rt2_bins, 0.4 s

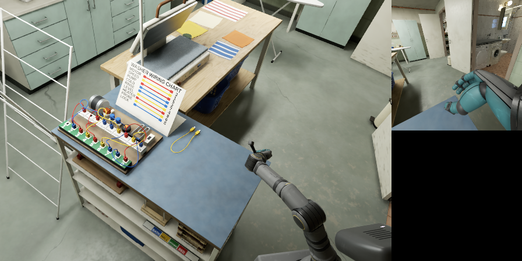R 606 90 1103, 74 -2 -67, -3 -100 0, 30, tips 13 18 105, 18 61 105, 3 61 105. Base. Camera -180 663 2156, 65 -19 -73, -15 -98 12

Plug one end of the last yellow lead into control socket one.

0 128 128 128 128 128 128 160 128 128 128 128 128 128 128 128 128 207 66 180
